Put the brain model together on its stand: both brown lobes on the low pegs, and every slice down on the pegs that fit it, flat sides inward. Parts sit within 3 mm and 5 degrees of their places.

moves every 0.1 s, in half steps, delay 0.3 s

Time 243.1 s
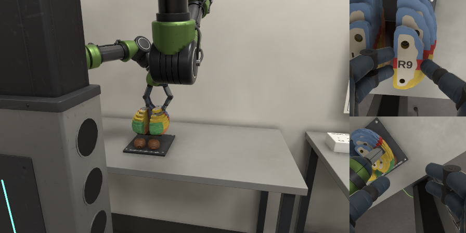C519 R508527478500600500574500433041t500470645i512529647m488528647e502515394 L485571492499600499598501479029t500523645i512477646m488477646e411511431

hold
hold
hold
hold
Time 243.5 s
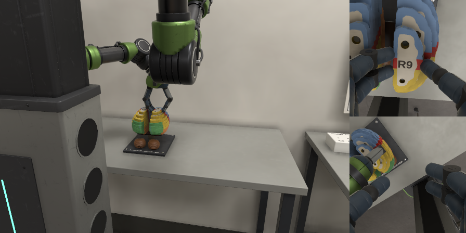C519 R508527478500600500574500433041t500470645i512529647m488528647e502515394 L485573492499600499598501479029t500523645i512477646m488477646e411511431

L498502500
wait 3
Lt500493498i500506498m500506498
Lt500499500i500501500m500501500
Lt500501500i500499500m500499500
Lt500503500i500498500m500498500
Lt500504500i500496500m500496500
hold
Lt500503500
L498500498
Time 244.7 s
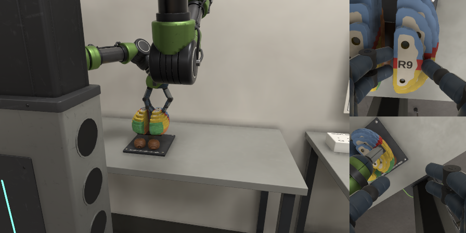C519 R508527478500600500574500433041t500470645i512529647m488528647e502515394 L485573492500600499598500479032t500525645i512476646m488476646e411511431

hold
L498498498t500502501
L498492498
L498478498
L498464498
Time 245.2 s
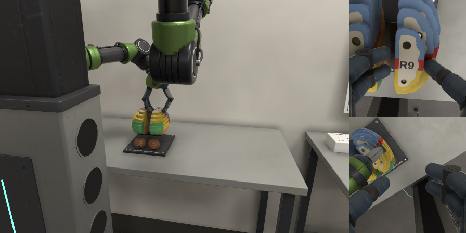C519 R508527478500600500574500433041t500470645i512529647m488528647e502515394 L485573492500600499598500479038t500528645i512472646m488473647e411511431

L498452498m500499500
L492450497i500499500
L480452498
L454460498
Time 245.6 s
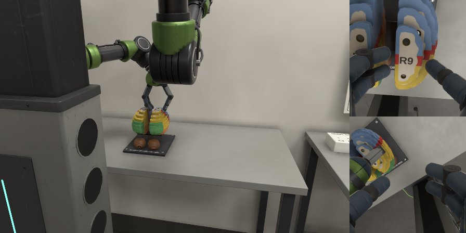C519 R508527478500600500574500433041t500470645i512529647m488528647e502515394 L485570492499600499598500479040t500529645i512472646m488472647e411511431

L420466498
L386472495
L362476495
L360478495t500507500i500493500m500493500
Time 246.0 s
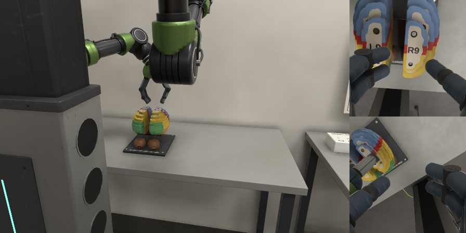C519 R508527478500600500574500433041t500470645i512529647m488528647e502515394 L481562492500600500598500479041t500530645i512472646m488472647e410511430

L378482494500500500500t500510500i500490500m500490500
L410488495i500492500
L446492496
hold
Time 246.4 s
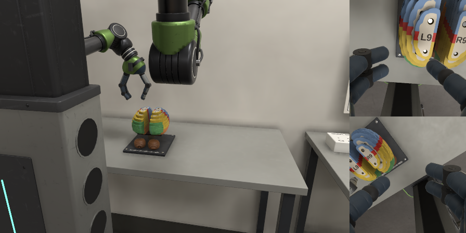C519 R508527478500600500574500433041t500470645i512529647m488528647e502515394 L461559492500600500598500479047t500533646i512468647m488469647e401514423

hold
hold
hold
hold
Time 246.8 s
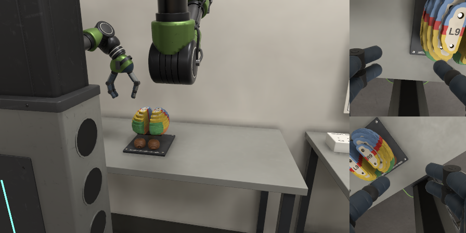C519 R508527478500600500574500433041t500470645i512529647m488528647e502515394 L452557492500600500598500479060t500539645i512463646m488462647e397515419

hold
hold
hold
hold
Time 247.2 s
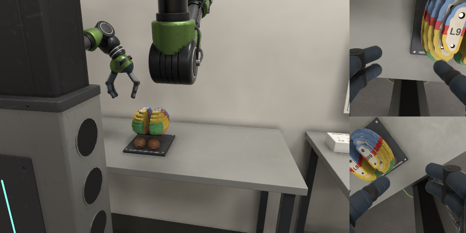C519 R508527478500600500574500433041t500470645i512529647m488528647e502515394 L452557492500600500598500479060t500539645i512463646m488462647e397515419

hold
hold
hold
hold
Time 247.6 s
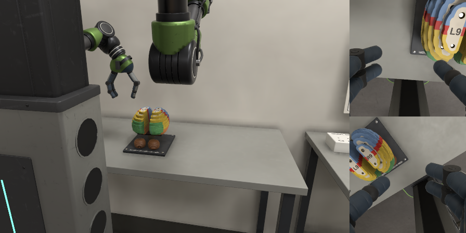C519 R508527478500600500574500433041t500470645i512529647m488528647e502515394 L452557492500600500598500479060t500539645i512463646m488462647e397515419

done
